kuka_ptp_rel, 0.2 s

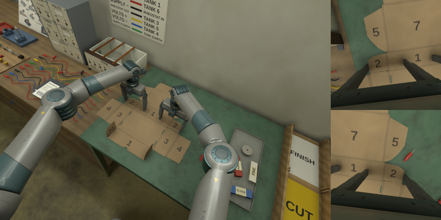R joints 93 6 -102 52 -79 81 -127, 768 -35 878, 0 3 -100, -16 -99 -3, 128. L joints 88 19 -91 46 92 -87 19, 805 209 878, 0 -4 -100, -15 -99 4, 128. Torso joints 650. Base. Camera 244 -118 1687, 59 14 -80, 36 -93 10

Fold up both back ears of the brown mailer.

R: PTP_REL {A1 1.10, A2 -0.55, A3 0.50, A4 -0.52, A5 0.53, A6 1.24, A7 0.05}
L: PTP_REL {A1 1.09, A2 -0.12, A3 0.57, A4 0.49, A5 0.12, A6 -1.34, A7 0.65}
